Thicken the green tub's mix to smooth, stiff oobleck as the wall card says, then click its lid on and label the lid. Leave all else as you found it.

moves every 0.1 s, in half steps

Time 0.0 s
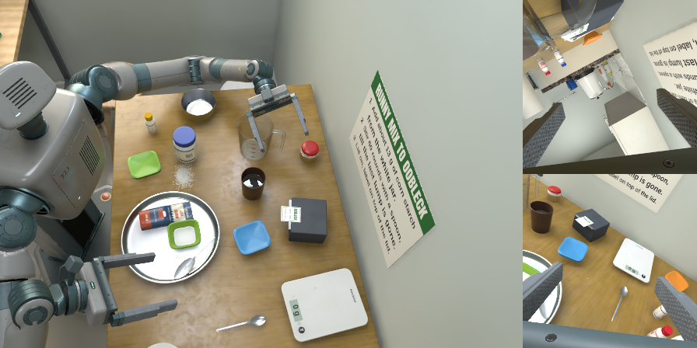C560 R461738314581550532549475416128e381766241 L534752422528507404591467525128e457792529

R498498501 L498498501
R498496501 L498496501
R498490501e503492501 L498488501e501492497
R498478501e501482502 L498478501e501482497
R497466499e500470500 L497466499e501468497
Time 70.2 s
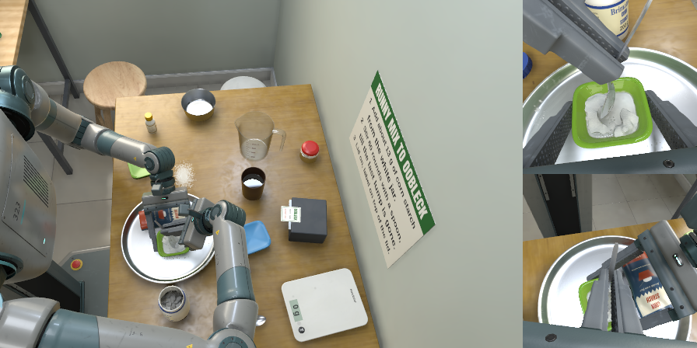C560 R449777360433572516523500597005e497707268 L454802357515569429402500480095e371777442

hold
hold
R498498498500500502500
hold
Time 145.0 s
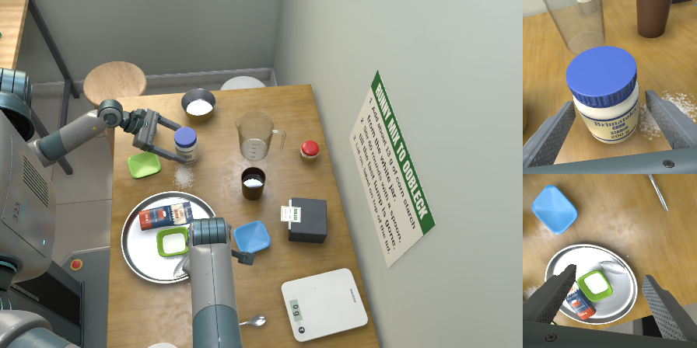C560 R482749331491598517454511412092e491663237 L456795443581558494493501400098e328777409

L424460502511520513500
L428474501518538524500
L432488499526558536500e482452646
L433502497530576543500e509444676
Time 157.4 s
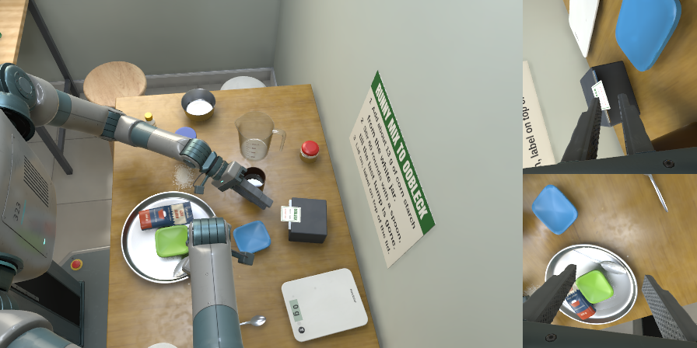C560 R482749331491598517454511412092e491663237 L524785385580547463458588520024e396771447

L517508490498488496500
L534516483497476492500e490558374
L552520477497472490500e491572312
L558516478499478494500e501562289
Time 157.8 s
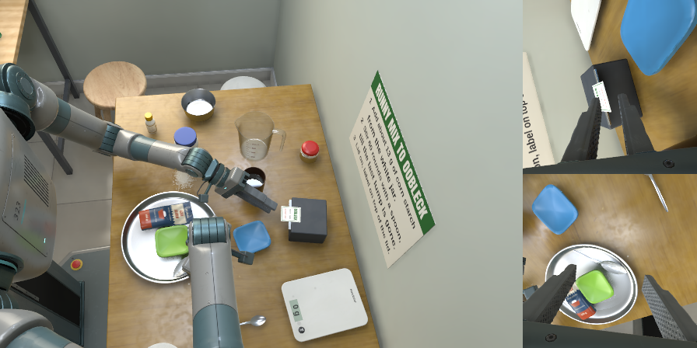C560 R482749331491598517454511412092e491663237 L529787383585544470459590514024e395778432

L551510483500486496500e516534336
L539506488e522514399
L522502496e518502456
hold
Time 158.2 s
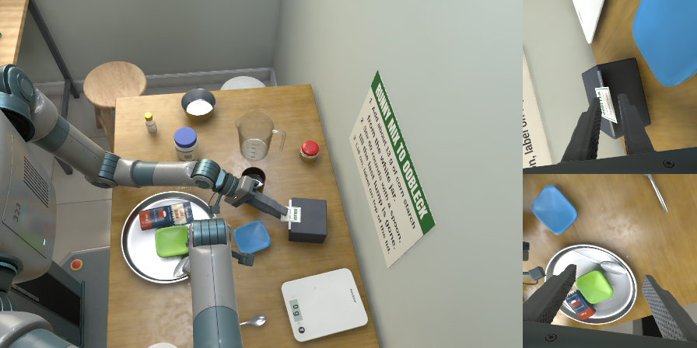C560 R482749331491598517454511412092e491663237 L537789380587542475459591512024e397783411

hold
hold
L498498500500500500476
L498498500
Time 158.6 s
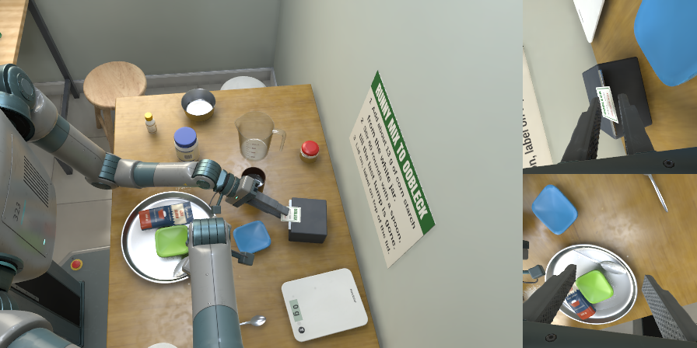C560 R482749331491598517454511412092e491663237 L537788380587542475460591512024e397783410

hold
hold
hold
hold
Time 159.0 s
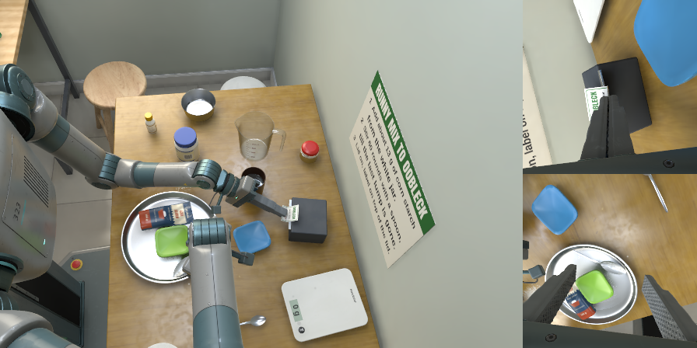C560 R482749331491598517454511412092e491663237 L537788380587542475459591511000e397783411

hold
hold
hold
L498498502
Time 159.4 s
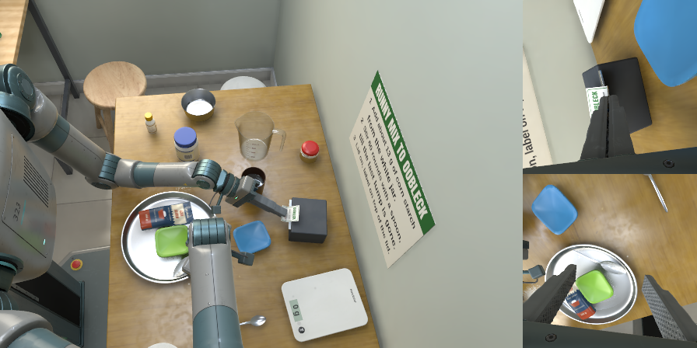C560 R482749331491598517454511412092e491663237 L537788380587542475459591512000e397783411

hold
hold
R494502503502488498500 L496492502
R489508507505472493500 L494486503
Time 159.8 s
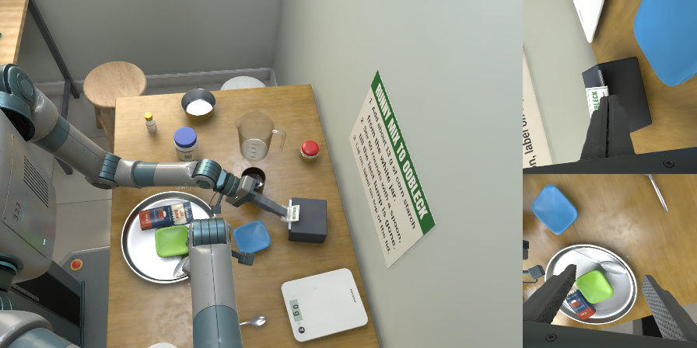C560 R482749331491598517455511411092e491663237 L537788380587542475459591512000e397783411

R481518514511444487500 L490474503
R474528519516418482500 L484464504500502500500
R464538526520396476500e507538509 L468458501500510500500
R457544530521386472500e509538513 L447462495500524500500
